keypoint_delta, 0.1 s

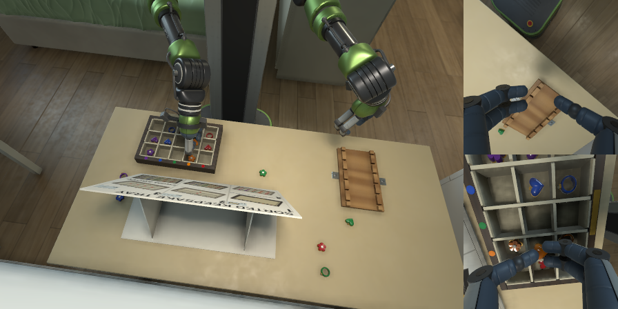R -95 693 418, 0 100 3, 14 -3 99, 5, tips 0 -11 129, 12 11 130, -12 10 131. L 376 621 435, 0 100 0, 90 0 44, 36, tips 0 27 130, 12 -26 131, -12 -26 131. Base. Camera 730, 3 88 48, 100 -3 0

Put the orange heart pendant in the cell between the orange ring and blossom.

R500506499501499505499500496t500502499i500498499m500497498 L500500500t500500500i500500500m500500500 B500500500
